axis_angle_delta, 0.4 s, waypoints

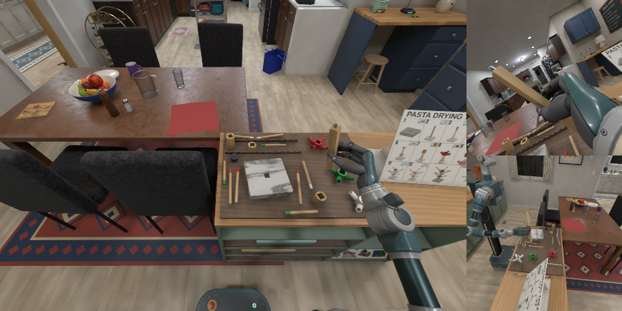R 497 -320 251, 71 69 -13, 66 -60 45, 15, tips 15 30 124, 21 60 126, 4 60 125, -12 59 122, -28 57 110. Base. Head 0 50. Camera 128 -5 668, 64 0 -77, 0 -100 0

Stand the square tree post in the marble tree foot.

position: 2.0 7.5 -1.5; rotation: 0.30 0.31 0.90 31.3; gripper: 0.0; thumb: 0.0 1.7 -0.6; index: 0.0 -1.0 -0.4; middle: 0.0 -0.4 -0.2; ring: 0.0 -0.2 -0.1; little: 0.0 0.0 0.0
base: 0.0 0.0 0.0
head: -0.2 0.0
